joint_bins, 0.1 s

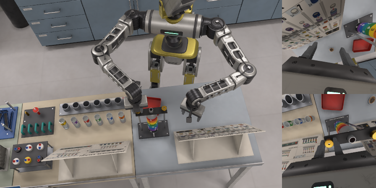R joints 97 23 -89 75 -84 95 -146, 520 -106 280, 0 0 -100, -31 95 0, 27. L joints 87 37 -82 92 88 -96 -144, 482 164 240, 0 0 -100, -32 -95 0, 74. Torso joints 453. Base. Camera 1116 150 1625, -45 -17 -88, -21 97 -8

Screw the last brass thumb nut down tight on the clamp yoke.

128 128 127 128 128 128 170 0 128 128 128 128 128 128 128 172 128 128 128 128
